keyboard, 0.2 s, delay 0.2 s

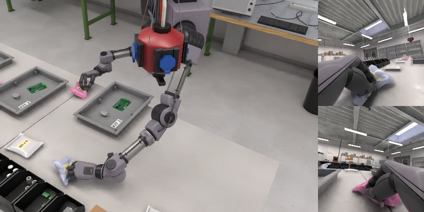R -386 1106 1478, -17 61 -77, -73 -60 -32, 0, tips 15 37 125, 21 51 126, 5 50 125, -11 50 122, -29 49 109. L -330 1107 878, -67 62 41, 74 60 30, 0, tips 15 -35 125, 21 -48 125, 5 -49 126, -11 -50 121, -28 -49 109. Base. Camera 1135, 4 64 77, 100 -6 0

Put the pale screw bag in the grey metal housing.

R> r40 k1 e2 l2 L> r41 i3 q2 l1
